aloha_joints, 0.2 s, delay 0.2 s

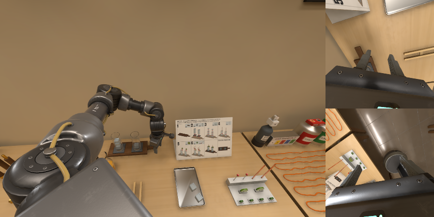R joints 115 49 -123 104 -73 12 21, 505 -394 383, 0 0 -100, -86 -50 0, 110. L joints 76 54 -104 100 -66 -12 -118, 456 400 181, 0 0 -100, -95 -32 0, 50. Torso joints 925. Base. Head 41 37. Camera 116 58 856, 60 53 -60, 66 -75 0
[1.324, 0.950, -1.812, 1.739, -1.153, -0.215, -2.060, 0.45, 1.999, 0.861, -2.139, 1.811, -1.282, 0.210, 0.374, 1.00, 0.925, 0.000, 0.000, 0.000, 0.724, 0.642]

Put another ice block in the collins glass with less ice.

[1.279, 0.727, -1.819, 1.724, -1.159, -0.281, -2.094, 0.45, 2.000, 0.861, -2.139, 1.811, -1.282, 0.210, 0.375, 1.00, 0.925, 0.000, 0.000, 0.000, 0.724, 0.642]
